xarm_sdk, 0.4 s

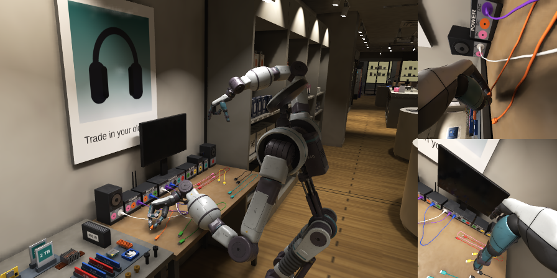R 585 -141 508, 0 0 -100, 100 0 0, 85, tips 21 -14 152, 22 129 153, 8 55 93. L 615 501 38, -14 73 -67, -95 -29 -13, 0, tips 19 -45 152, 25 -71 155, 9 -54 80. Base. Camera -321 1540 835, 49 -84 -24, -86 -50 1
right.set_servo_cartesian([584.5, -140.6, 508.4, -180.0, 0.0, 89.9])
right.set_gripper_position(610)
right.move_thumb(21.4, -13.9, 151.8)
right.move_index(21.8, 129.4, 152.6)
right.move_middle(8.4, 54.5, 93.2)
left.set_servo_cartesian([615.2, 500.8, 37.7, -169.1, 47.3, -64.9])
left.set_gripper_position(0)
left.move_thumb(19.1, -45.0, 152.5)
left.move_index(25.0, -70.8, 155.1)
left.move_middle(9.0, -54.3, 80.0)
base.move(0.0, 0.0, 0.0)

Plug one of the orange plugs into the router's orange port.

right.set_servo_cartesian([584.1, -140.9, 508.3, -180.0, 0.0, 89.9])
right.set_gripper_position(612)
right.move_thumb(21.2, -13.5, 151.9)
right.move_index(21.7, 129.5, 152.6)
right.move_middle(8.4, 54.5, 93.1)
left.set_servo_cartesian([640.6, 460.9, 84.6, -169.1, 47.6, -86.2])
left.move_thumb(22.0, -54.2, 150.2)
left.move_index(26.2, -59.6, 151.2)
left.move_middle(8.9, -56.2, 78.4)
